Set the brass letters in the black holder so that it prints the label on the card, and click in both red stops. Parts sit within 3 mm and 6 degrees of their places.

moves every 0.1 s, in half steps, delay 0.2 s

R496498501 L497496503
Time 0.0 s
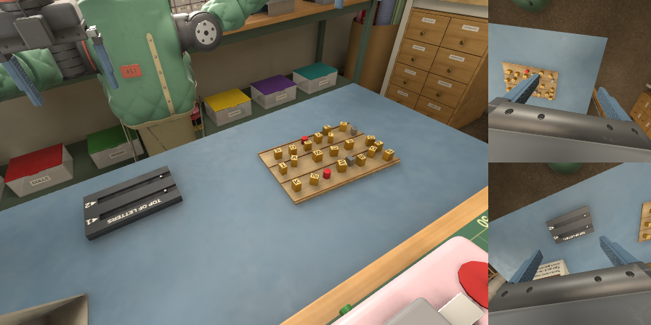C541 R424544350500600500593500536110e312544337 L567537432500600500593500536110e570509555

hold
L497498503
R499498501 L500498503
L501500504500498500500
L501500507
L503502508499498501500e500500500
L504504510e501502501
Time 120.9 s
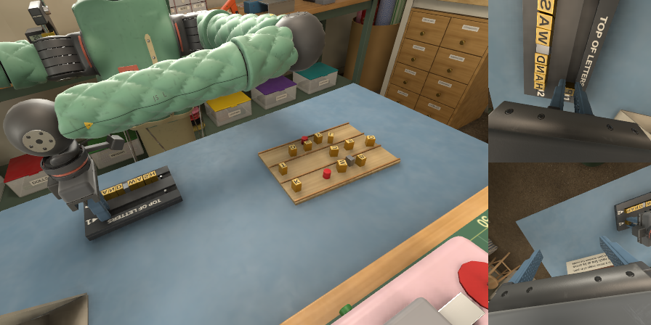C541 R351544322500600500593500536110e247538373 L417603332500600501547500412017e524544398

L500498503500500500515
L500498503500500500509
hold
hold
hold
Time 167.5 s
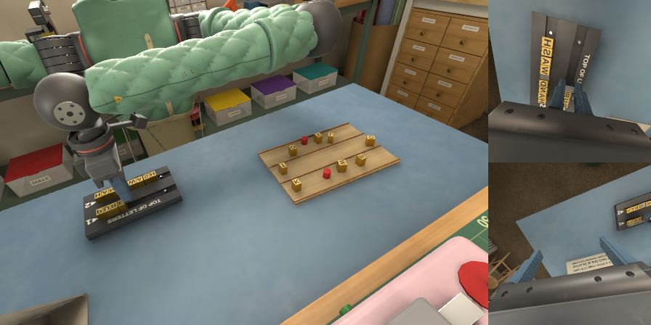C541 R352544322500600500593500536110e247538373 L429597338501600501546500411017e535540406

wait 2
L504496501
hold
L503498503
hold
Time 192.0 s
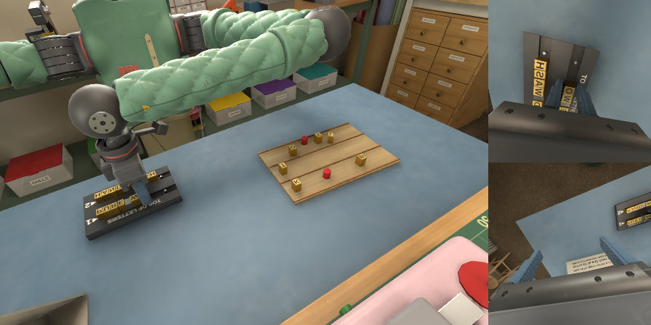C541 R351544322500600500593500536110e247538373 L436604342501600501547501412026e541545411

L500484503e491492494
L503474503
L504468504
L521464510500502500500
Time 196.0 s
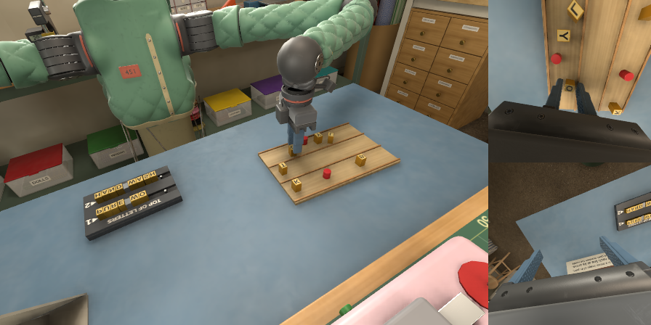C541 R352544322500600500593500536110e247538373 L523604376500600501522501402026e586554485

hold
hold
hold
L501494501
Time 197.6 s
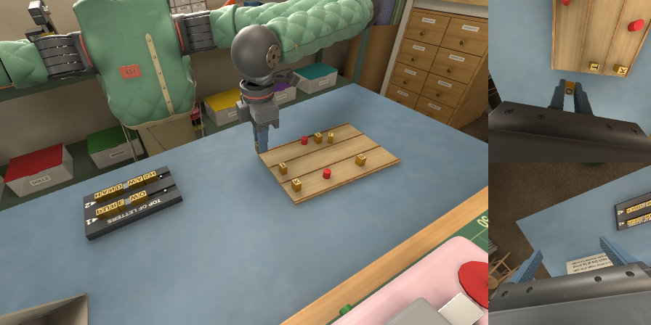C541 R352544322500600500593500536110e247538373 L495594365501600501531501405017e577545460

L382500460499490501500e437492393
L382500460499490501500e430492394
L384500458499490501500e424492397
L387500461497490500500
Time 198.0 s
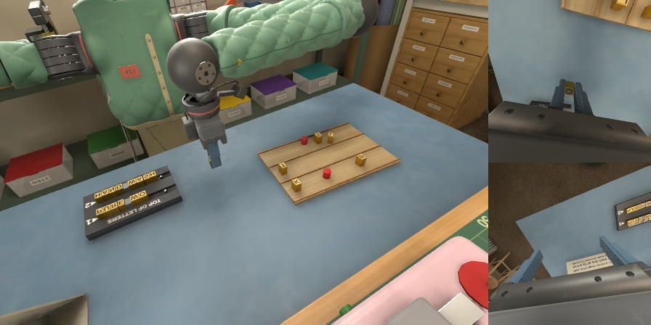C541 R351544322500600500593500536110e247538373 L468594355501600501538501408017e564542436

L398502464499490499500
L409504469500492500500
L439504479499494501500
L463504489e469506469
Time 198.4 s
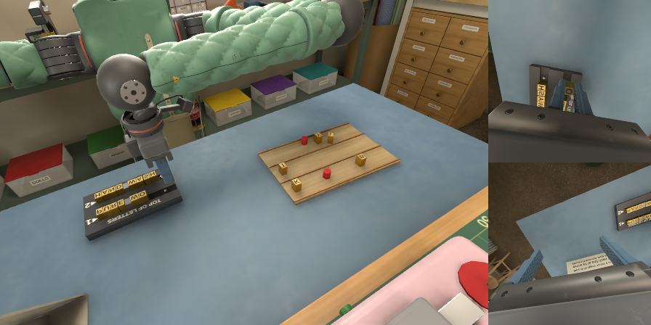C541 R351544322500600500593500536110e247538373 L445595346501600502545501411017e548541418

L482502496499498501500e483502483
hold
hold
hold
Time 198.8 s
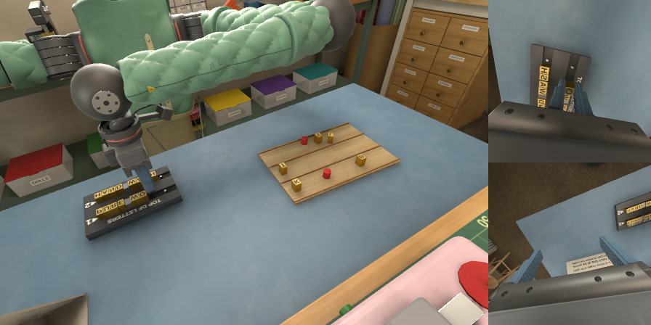C541 R352544323500600500593500536110e247538373 L440596344501600501547500411017e544540414

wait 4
L503496503
hold
hold
hold
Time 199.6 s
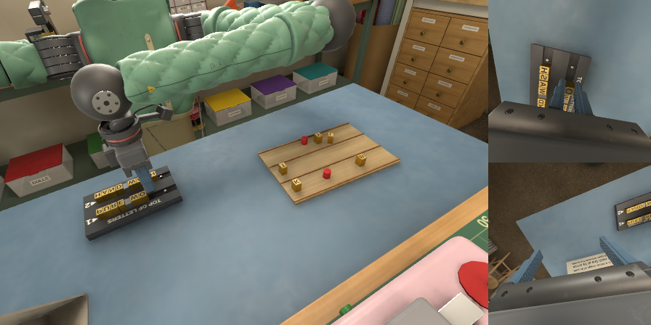C541 R351544322500600500593500536110e247538373 L440596344501600501546500411017e544540414

L500502503
L501508504
L501516504
L503518503
L501518501
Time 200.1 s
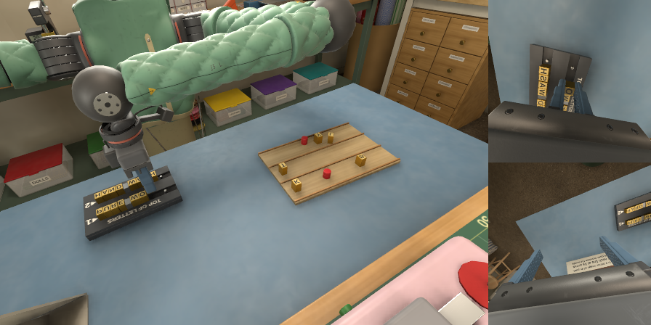C541 R351544322500600500593500536110e247538373 L440598344501600501546500411017e545542414

L500514503
L500510503
L500506503
L499502501
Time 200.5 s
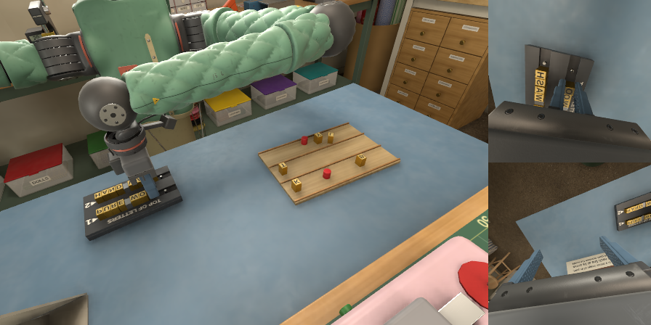C541 R351544322500600500593500536110e247538373 L440602344501600501546500411017e545544414

L499500501
hold
hold
L501498501500500500514
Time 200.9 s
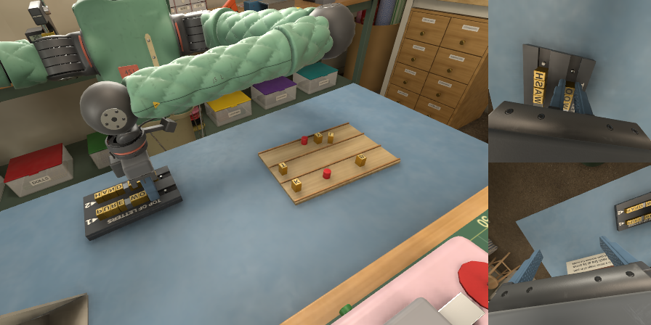C541 R351544322500600500593500536110e247538373 L440603344501600501546500411017e545544413

L501498501500500500509
hold
L500496503
hold
hold
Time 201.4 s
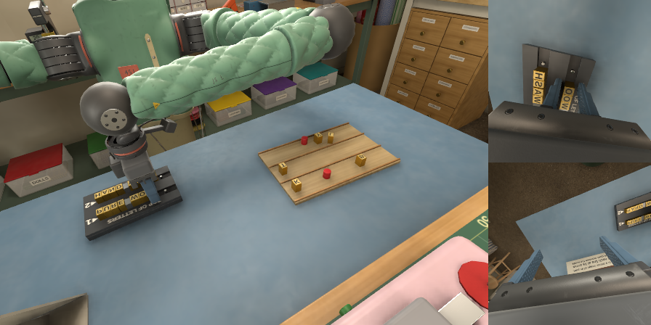C541 R351544322500600500593500536110e247538373 L440604344501600501546501411026e544544413

hold
L501488501
L501480501
L504470504
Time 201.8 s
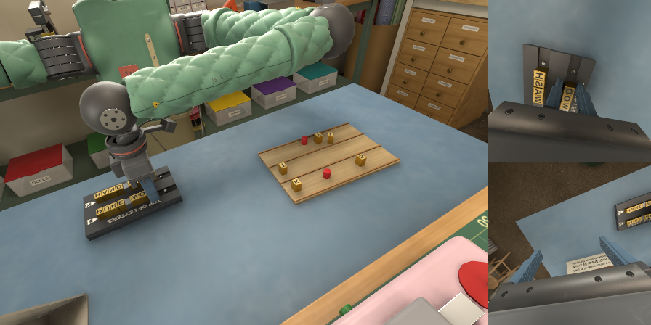C541 R351544322500600500593500536110e247538373 L440603344501600501546501411026e544544413

L510464507
L531468514500506500500e514486517
L557476522500512500500
L585484533500516500500
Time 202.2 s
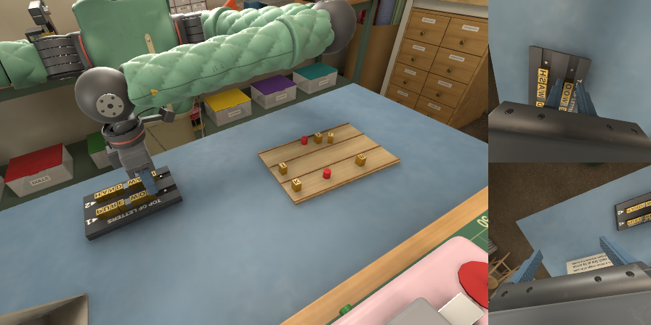C541 R351544322500600500593500536110e247538373 L443596345501600501545500411026e547541416

L606492540500520500500
L616498545500522500500e573518583
L616498545500522500500e567516586
L615494543500524500500e561514589
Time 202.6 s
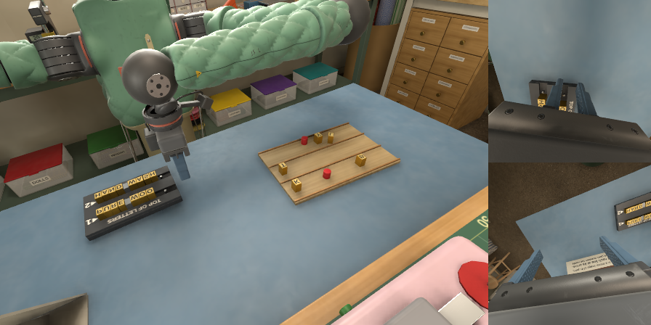C541 R352544322500600500593500536110e247538373 L464595353501600500531500405026e562543433

L613496545501524501500e556518589
L613496545503522500500e553518592
L613498545501522499500e547518592
L616496545500522500500e542522592
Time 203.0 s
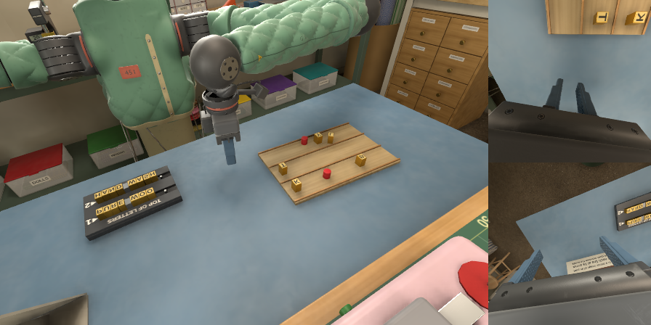C541 R351544322500600500593500536110e247538373 L490594363500600501514501401026e575545455

L615496543500522500500e534520587
L616498545500522500500e530518589
L616498545500524500500e525518586
L615498543500522497500e520518582
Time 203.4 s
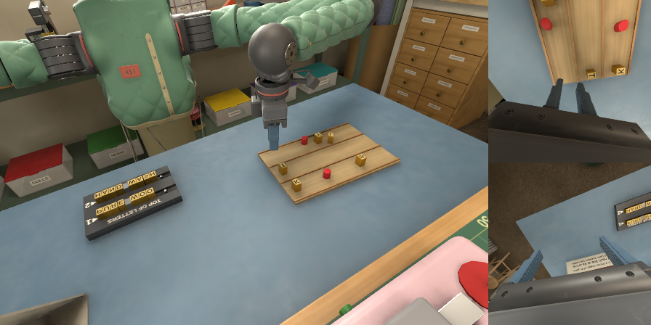C541 R352544322500600500593500536110e247538373 L516594373500600501496501400026e584549478

L612502543500522497500e516518578
L602506539500520500500e512518568
L588510533500518500500e507512555
L561512524500512500500
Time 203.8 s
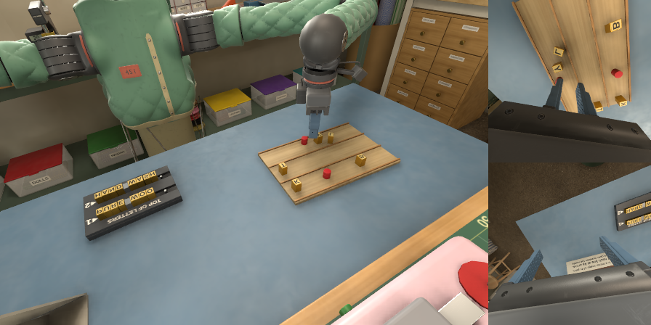C541 R352544323500600500593500536110e247538373 L540595382500600501479501402026e588553498

L538510515500506500500
L517506508501504499500
L506502506
hold
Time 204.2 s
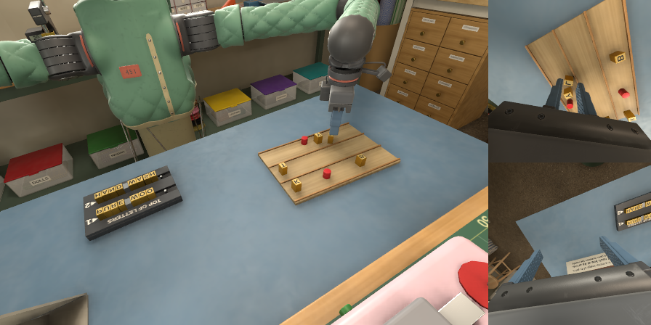C541 R352544323500600500593500536110e247538373 L550598386500600501472501404026e588554505

L499498501
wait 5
L496496501
hold
hold
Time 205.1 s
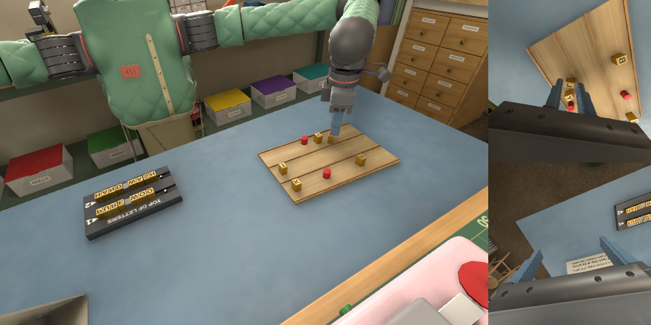C541 R352544323500600500593500536110e247538373 L550598386500600501472501404026e588554505

hold
L500502503
L499506501
L499514501
L499520501
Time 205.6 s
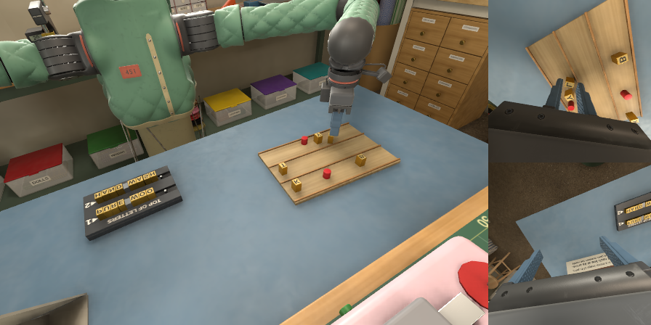C541 R352544323500600500593500536110e247538373 L549599386500600501472502404026e588555505

L500520503
L500518503499498499500
L499510501
L499504501500500500484
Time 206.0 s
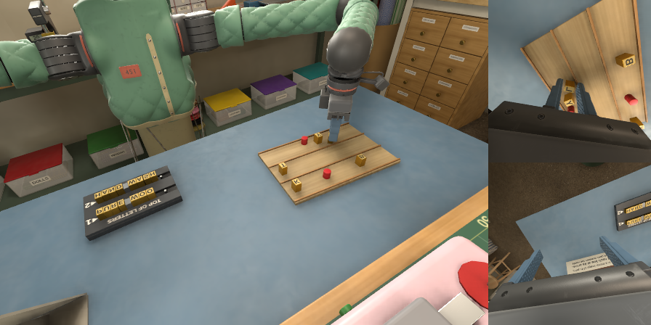C541 R352544322500600500593500536110e247538373 L550604386501600501473501404026e588556506

hold
hold
hold
L499496501
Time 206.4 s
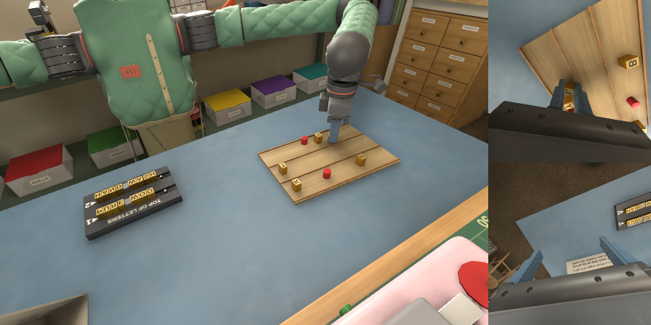C541 R352544323500600500593500536110e247538373 L550605386501600501473501404017e589557505

L499486501499500501493
L499474501
L499460501
L494452500
L480456494501496499500
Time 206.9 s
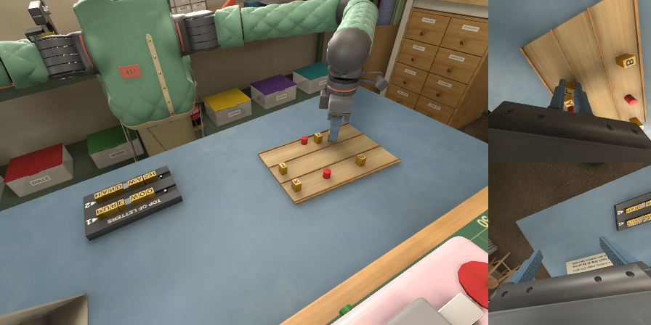C541 R352544323500600500593500536110e247538373 L549601386500600501473501404017e588556506

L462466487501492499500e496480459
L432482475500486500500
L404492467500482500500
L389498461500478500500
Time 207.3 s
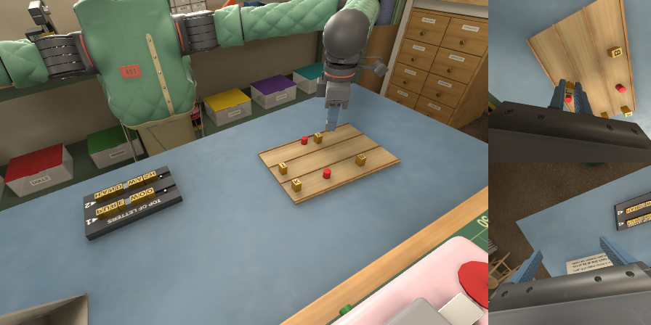C541 R352544323500600500593500536110e247538373 L544594384501600501477501403017e588552498

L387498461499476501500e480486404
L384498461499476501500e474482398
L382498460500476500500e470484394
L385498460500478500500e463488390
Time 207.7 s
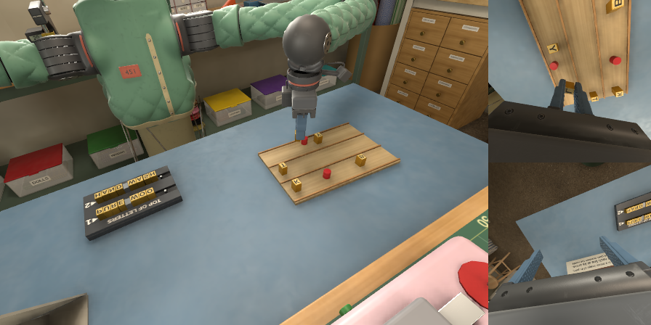C541 R352544322500600500593500536110e247538373 L519594375501600501495501400010e584549478

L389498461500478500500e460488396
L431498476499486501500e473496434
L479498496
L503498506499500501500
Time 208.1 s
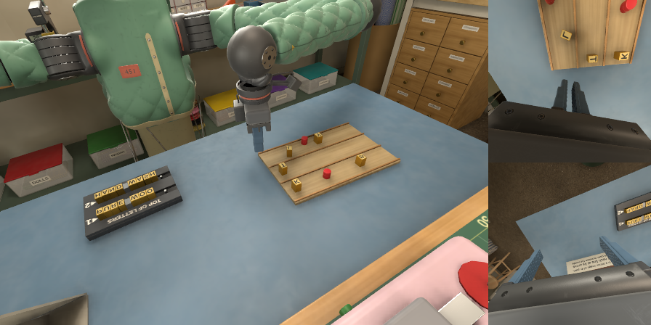C541 R351544322500600500593500536110e247538373 L495594365501600502511501401010e577546459

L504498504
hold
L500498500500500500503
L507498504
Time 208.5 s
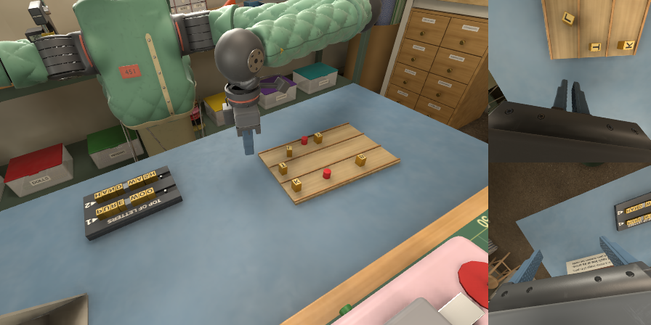C541 R352544323500600500593500536110e247538373 L494594365501600501512501401010e577546459

L516500510500504500508
L541504518500510500500
L569508526500514500506
L588510533499518501500e526518568
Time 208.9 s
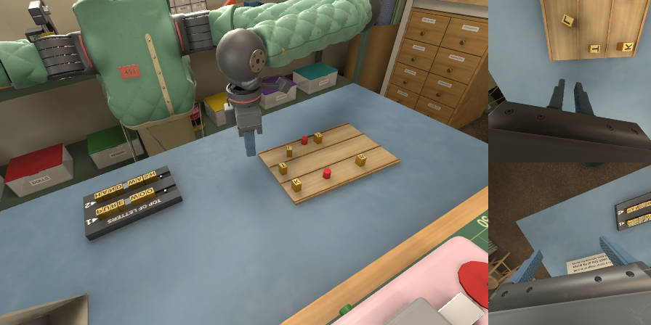C541 R351544322500600500593500536110e247538373 L497594366501600501509501400019e579547463

L595512535500520500500e526514573
L577508531500516500500
L552506521500512500500
L530504513
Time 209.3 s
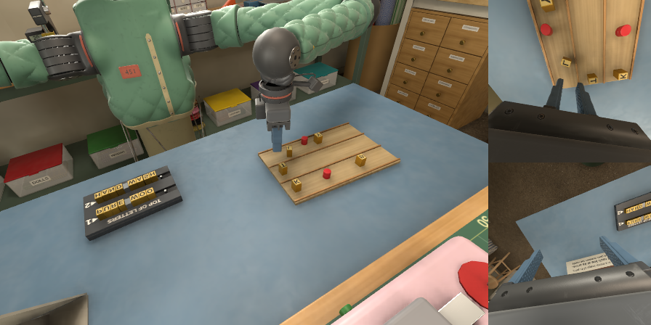C541 R352544323500600500593500536110e247538373 L513597372500600501498501400025e583549476

L513500504
hold
hold
hold
